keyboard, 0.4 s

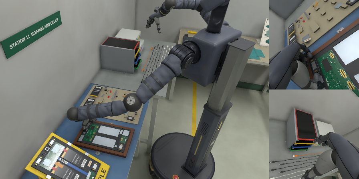R 156 529 1401, 0 100 0, -67 0 74, 96, tips 15 -12 123, 21 106 124, 4 106 125, -13 107 122, -28 104 102. L -239 941 851, -1 100 2, -25 2 -97, 29, tips 16 -16 107, 16 -78 108, 6 -44 71, -10 -41 63, -22 -39 56. Base. Camera 957, 3 61 79, 100 -5 0

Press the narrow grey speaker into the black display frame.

L> a2 r17 s9 k4 z13 thumb -1 7 11 index -1 -11 14 middle 0 0 2 ring 0 1 1 little 1 0 2
